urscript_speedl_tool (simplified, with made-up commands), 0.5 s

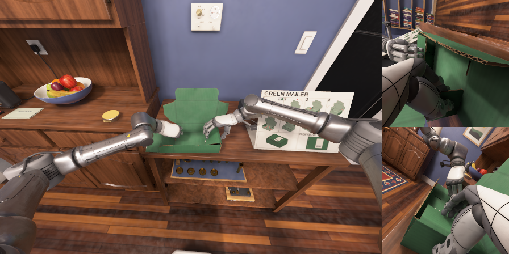R 116 501 483, -31 95 -4, -95 -31 3, 61, tips 12 9 134, 25 84 136, 6 89 135, -11 89 132. L -84 527 532, 10 73 67, -98 -5 20, 0, tips 17 -39 134, 24 -53 135, 6 -52 134, -11 -49 129. Base. Camera 1364, 0 67 75, 100 0 0

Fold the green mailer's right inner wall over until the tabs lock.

right: speedl(in_tool([0.001, -0.007, 0.020, 0.58, -0.08, -0.02]), a=5)
right: rq_move(149)
right: set_thumb([0.000, 0.000, 0.000])
right: set_index([0.000, 0.000, 0.000])
right: set_middle([0.000, 0.000, 0.000])
right: set_ring([0.000, -0.003, 0.000])
left: speedl(in_tool([0.000, 0.001, 0.000, 0.00, 0.00, 0.00]), a=5)
left: rq_move(255)
left: set_thumb([0.000, 0.000, 0.002])
left: set_index([0.000, 0.000, 0.000])
left: set_middle([0.000, -0.002, 0.000])
left: set_ring([0.000, 0.000, 0.000])
set_base([0.000, 0.000, 0.000])
